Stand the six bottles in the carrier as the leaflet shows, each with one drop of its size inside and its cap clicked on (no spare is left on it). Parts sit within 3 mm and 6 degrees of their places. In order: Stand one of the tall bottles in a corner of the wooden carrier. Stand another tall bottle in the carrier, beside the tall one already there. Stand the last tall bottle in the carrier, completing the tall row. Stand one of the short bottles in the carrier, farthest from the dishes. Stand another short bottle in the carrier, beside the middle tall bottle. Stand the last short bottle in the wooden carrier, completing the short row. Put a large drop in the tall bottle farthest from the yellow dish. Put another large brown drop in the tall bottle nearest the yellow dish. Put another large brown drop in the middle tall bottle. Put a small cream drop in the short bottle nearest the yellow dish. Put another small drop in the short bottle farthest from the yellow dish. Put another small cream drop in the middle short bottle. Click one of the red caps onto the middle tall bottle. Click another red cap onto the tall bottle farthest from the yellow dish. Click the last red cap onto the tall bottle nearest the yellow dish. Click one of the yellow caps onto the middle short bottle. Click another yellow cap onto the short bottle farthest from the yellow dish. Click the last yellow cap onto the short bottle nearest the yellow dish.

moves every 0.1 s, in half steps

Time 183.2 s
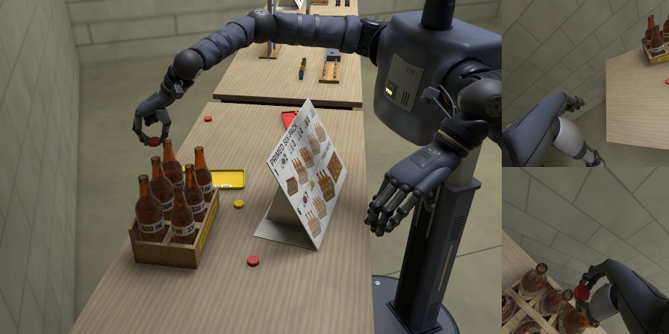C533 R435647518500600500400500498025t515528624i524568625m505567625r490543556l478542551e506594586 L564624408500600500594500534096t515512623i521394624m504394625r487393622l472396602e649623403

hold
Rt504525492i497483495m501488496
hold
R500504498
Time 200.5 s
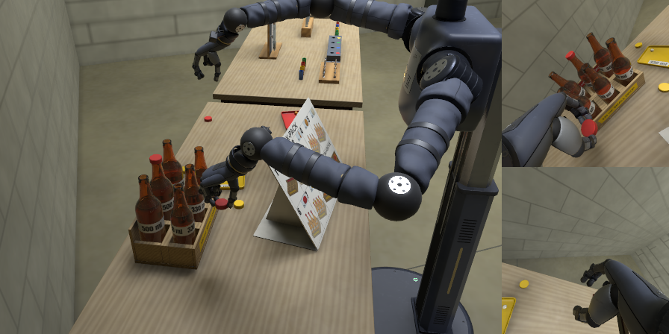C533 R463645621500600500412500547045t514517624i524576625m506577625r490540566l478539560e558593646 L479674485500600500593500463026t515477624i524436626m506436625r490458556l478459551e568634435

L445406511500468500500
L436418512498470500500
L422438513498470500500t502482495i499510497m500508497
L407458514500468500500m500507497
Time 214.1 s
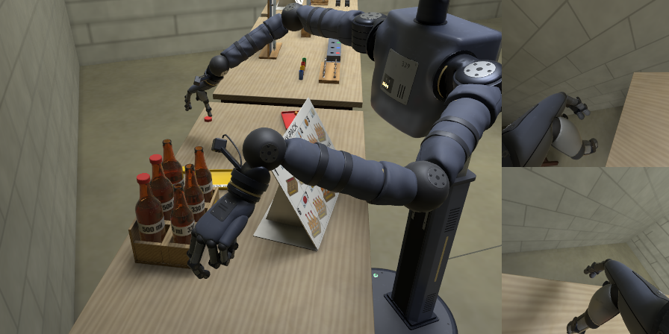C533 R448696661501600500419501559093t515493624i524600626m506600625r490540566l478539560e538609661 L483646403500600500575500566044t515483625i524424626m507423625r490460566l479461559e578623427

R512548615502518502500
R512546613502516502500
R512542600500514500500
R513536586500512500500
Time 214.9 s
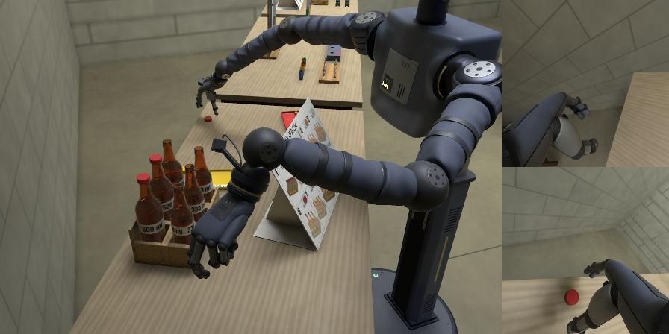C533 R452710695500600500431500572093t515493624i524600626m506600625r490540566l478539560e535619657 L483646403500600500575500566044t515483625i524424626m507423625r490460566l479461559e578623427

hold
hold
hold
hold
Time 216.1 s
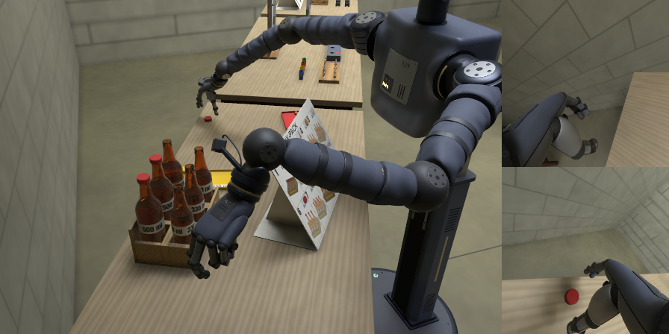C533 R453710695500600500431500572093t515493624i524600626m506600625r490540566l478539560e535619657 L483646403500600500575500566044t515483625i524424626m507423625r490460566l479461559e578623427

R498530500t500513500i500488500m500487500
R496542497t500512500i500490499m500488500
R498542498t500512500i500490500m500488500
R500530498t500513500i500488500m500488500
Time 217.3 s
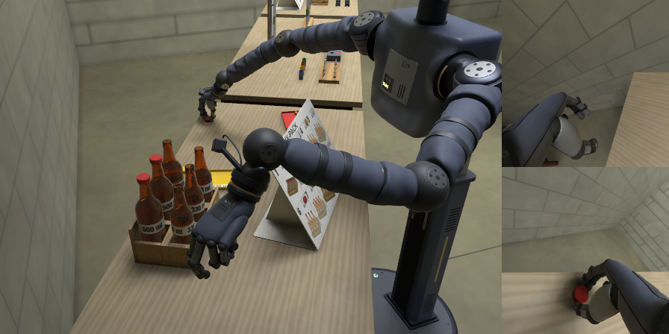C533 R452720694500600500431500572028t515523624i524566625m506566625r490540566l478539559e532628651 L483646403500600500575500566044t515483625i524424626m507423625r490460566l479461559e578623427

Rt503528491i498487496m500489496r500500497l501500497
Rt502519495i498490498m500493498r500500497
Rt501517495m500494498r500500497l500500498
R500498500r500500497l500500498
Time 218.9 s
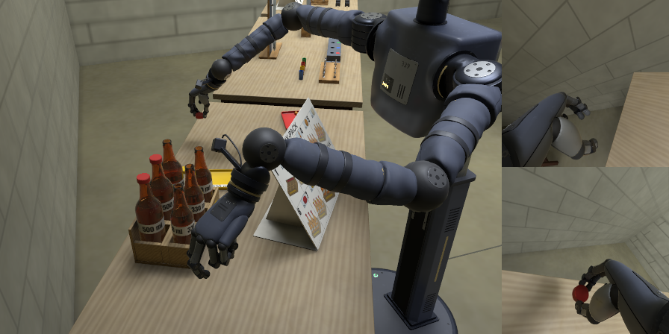C533 R449695651499600501419499559025t515526624i525566625m506564624r490543556l478542551e537607661 L483646403500600500575500566044t515483625i524424626m507423625r490460566l479461559e578623427

R495452385500486498500
R492452386500486500500
R492452386498488500500e465482471
R492450386498488500500t503517495i498490497m500494498
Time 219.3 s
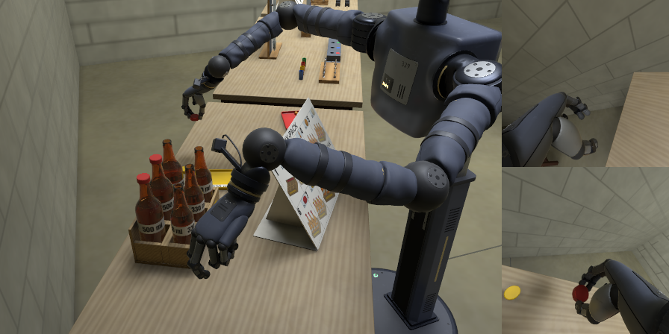C533 R448682623499600500413499550025t515526624i525566625m506564624r490543556l478542551e531605656 L483646403500600500575500566044t515483625i524424626m507423625r490460566l479461559e578623427

R492450386500486500500
R492452386500486498500
R490452386500486498500t502517495
R492452386500486500500e459476441
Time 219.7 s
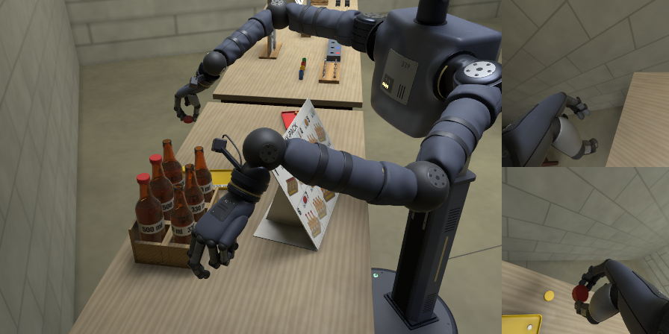C533 R446673601500600500409500541025t516526624i524566625m506565625r490543556l478542551e522602645 L483646403500600500575500566044t515483625i524424626m507423625r490460566l479461559e578623427

R492450388500488500500
R490450388500488500500
R490452386498486500500
R490450386498486500500e468480424
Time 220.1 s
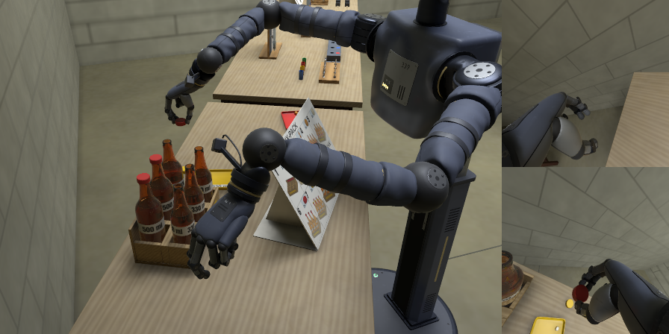C533 R444660572500600500405500531025t516526624i524566625m506565625r490543556l478542551e513597630 L483646403500600500575500566044t515483625i524424626m507423625r490460566l479461559e578624427

R490450388500486500500e472474417
R490454390500486500500e477476414
R492460400500488500500
R492466419500490502500
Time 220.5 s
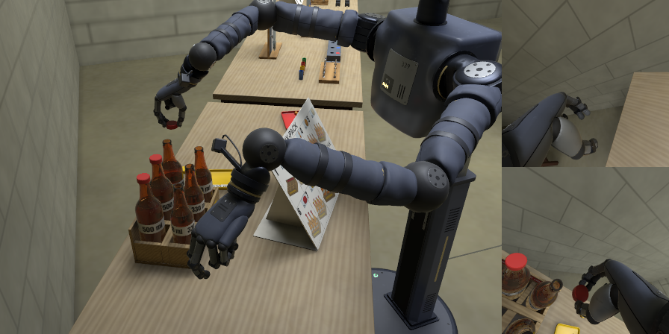C533 R441650548500600500402500521025t516526624i524566625m506565625r490543556l478542551e508592611 L483646403500600500575500566044t515483625i524424626m507423625r490460566l479461559e578623427

R493476445500494502500
R496486471
R498494489
hold
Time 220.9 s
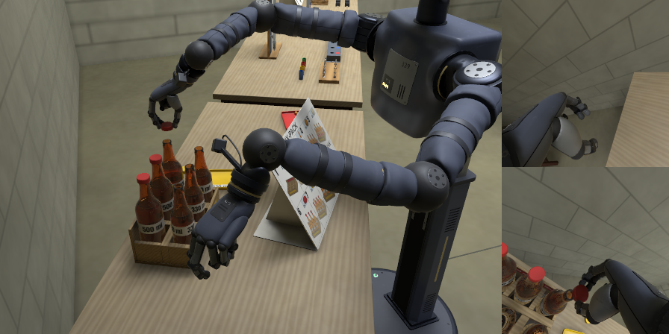C533 R440647539500600500402500518025t516526624i524566625m506565625r490543556l478542551e507592604 L483646403500600500575500566044t515483625i524424626m507423625r490460566l479461559e578623427

R502500500
Rt501517496
R500500500
hold
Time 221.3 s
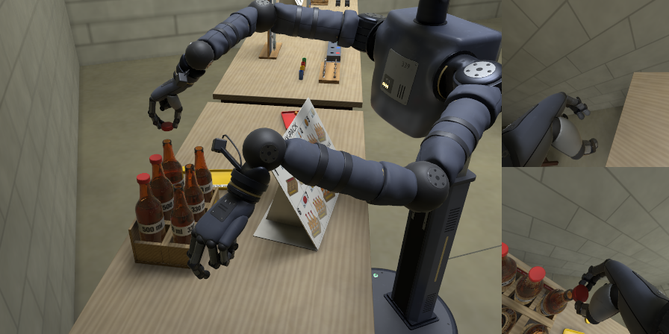C533 R440647539500600500402500518025t515525624i524566625m506565624r490543556l478542551e507592604 L483646403500600500575500566044t515483625i524424626m507423625r490460566l479461559e578623427

hold
R498512500
R496526499
R494538499
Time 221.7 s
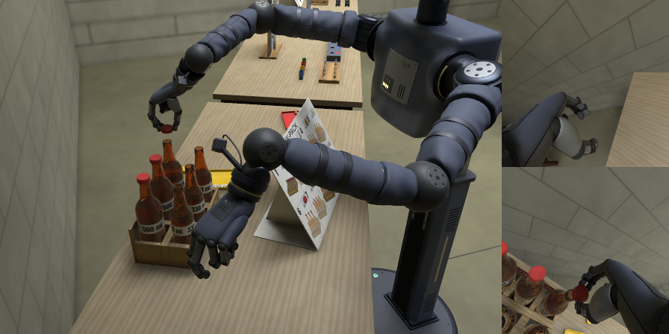C533 R440649539500600500402500518025t515525624i524566625m506565624r490543556l478542551e507593604 L483646403500600500575500566044t515483625i524424626m507423625r490460566l479461559e578623427

R492544498
R494536499
R498526500
R500518500
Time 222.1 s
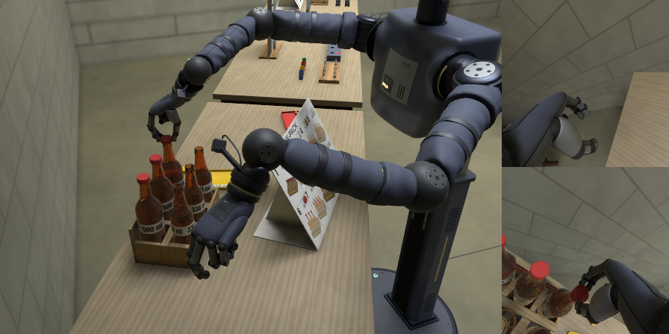C533 R438657539500600500402500518025t515525624i524566625m506565624r490543556l478542551e506597603 L483646403500600500575500566044t515483625i524424626m507423625r490460566l479461559e578623427

R502518500e502502502
R500518500
R500518500t501519495i498489497
Rt502522493i498488496m500492497
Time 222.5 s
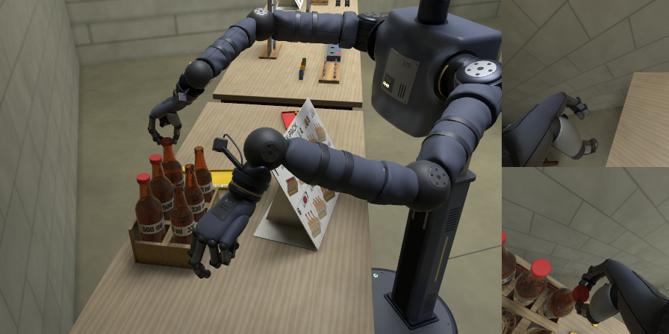C533 R439659539499600500402499518025t514526624i524566625m506564624r490543556l478542551e506598602 L484645403500600500575500566044t515483625i524424626m507423625r490460566l479461559e578623427

Rt503524492i498487496m500491497
R500506502t504526492i498486496
R500498502
R500494500m499491497
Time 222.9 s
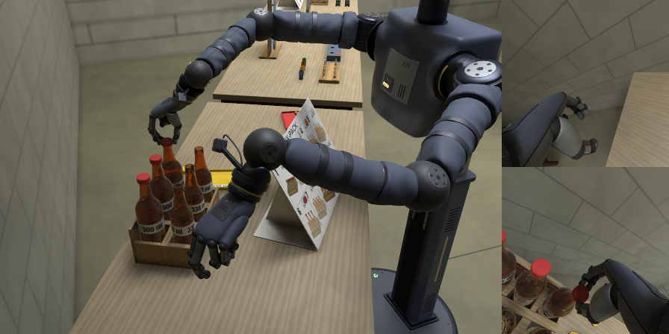C533 R439659539499600500402499518024t514526624i524566625m507564624r490543556l478542551e506598602 L483646403500600500575500566044t515483625i524424626m507423625r490460566l479461559e578623427

R500492500
Rt503517495i498490497m500494498l500500499
R502492500t503516495m500495498
Rt503517495m500494498
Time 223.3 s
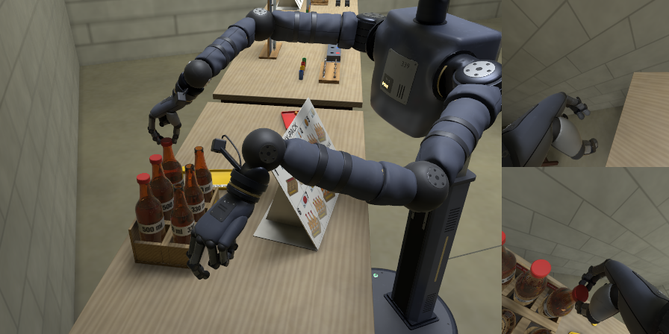C533 R438659539500600500402500518025t514526624i524566625m506565625r490543556l478542551e506598603 L483646403500600500575500566044t515483625i524424626m507423625r490460566l479461559e578623427

Rt503519494i498488496
Rt503521493m500492497
R503492496t503523493i498487496
R509488487t503526491i497483495m499488496
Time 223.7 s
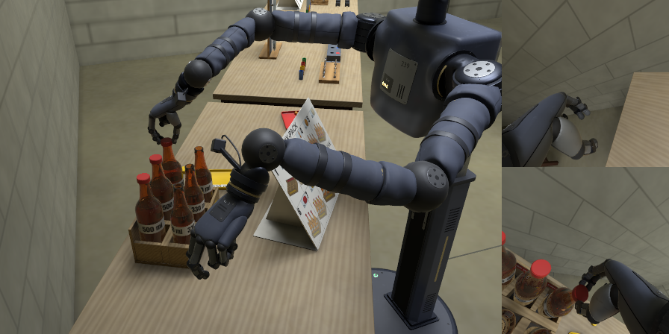C533 R438659539500600500402500518025t515526624i524566625m506564625r490543556l478542550e506598602 L483646403500600500575500566044t515483625i524424626m507423625r490460566l479461559e578623427

R513488484
R511490488t503526492i498484495m500489496
R507498493t503524493m500491497
R504506499t503521494i498487496m500493497
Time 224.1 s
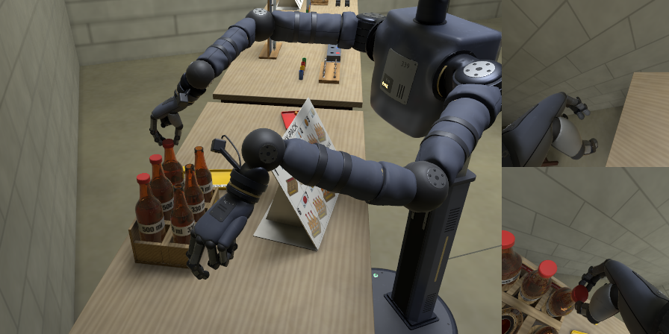C533 R440658536499600500402499518024t515526624i524566626m506563625r490543556l478542550e506597601 L483646403500600500575500566044t515483625i524424626m507423625r490460566l479461559e578623427

R499506506t502517496i498489497m500494498
R493506515t502514497i498491498m500496499
R490504518t502513497m500497499
Rt502512497
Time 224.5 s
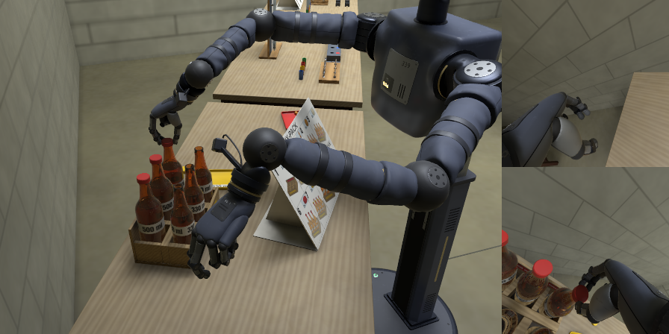C533 R439659539499600500402499518025t514525624i524566626m506564625r490543556l478542550e506598602 L483646403500600500575500566044t515483625i524424626m507423625r490460566l479461559e578623427

R500502502
Rt502514496i499490497m500495498
Rt502517496i499489497m500494498
Rt503519495i498488496
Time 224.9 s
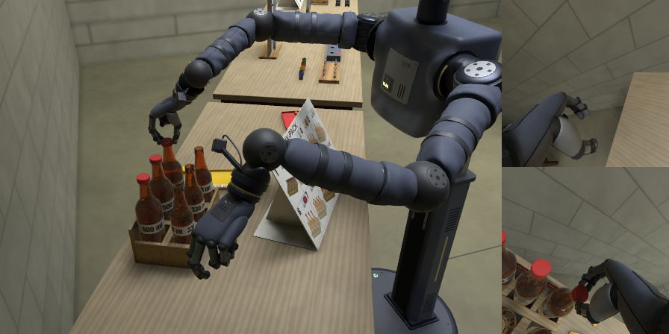C533 R439659539499600500402499518025t515525624i524566626m506564625r490543556l478542550e506598603 L483646403500600500575500566044t515483625i524424626m507423625r490460566l479461559e578623427

Rt503520495i498487496m500493498
hold
Rm500493497
Rt503519495
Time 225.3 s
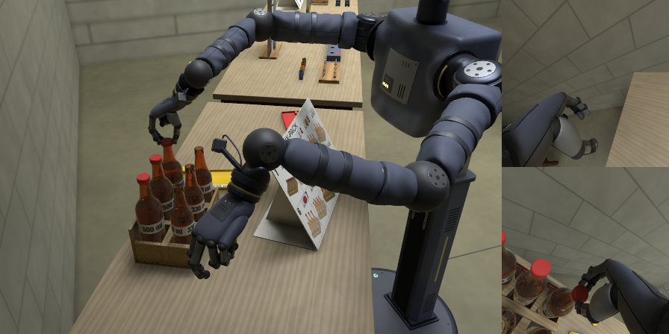C533 R439659539499600500402499518024t515525624i525566626m506564625r490543556l478542550e506598603 L483646403500600500575500566044t515483625i524424626m507423625r490460566l479461559e578623427

Rt502518495i498488496
Rt502517495m500495498
Rt502517496i498489497
hold
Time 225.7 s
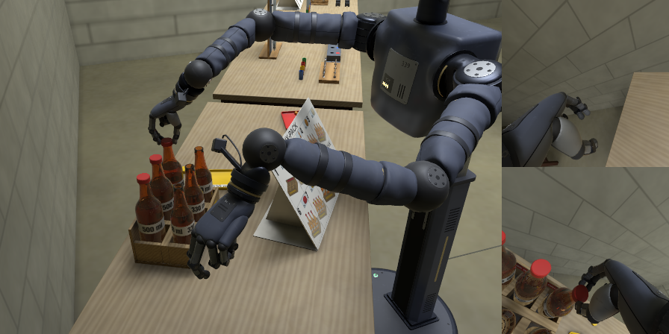C533 R439659539500600500402499518025t515525624i525566625m506564625r490543556l478542550e506598603 L483646403500600500575500566044t515483625i524424626m507423625r490460566l479461559e578623427

Rt503520495i497488497m500493498
Rt503519495i497487496
hold
Rt503517495i498488496m500494497
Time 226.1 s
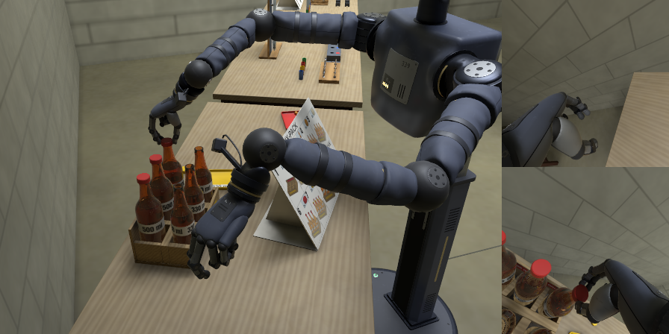C533 R439659539499600500402499518025t515526624i524566626m506564625r490543556l478542550e506598603 L483646403500600500575500566044t515483625i524424626m507423625r490460566l479461559e578623427

Rt502516496m500494498
Ri498489497
Rt503519495i498488497
Rm499493498
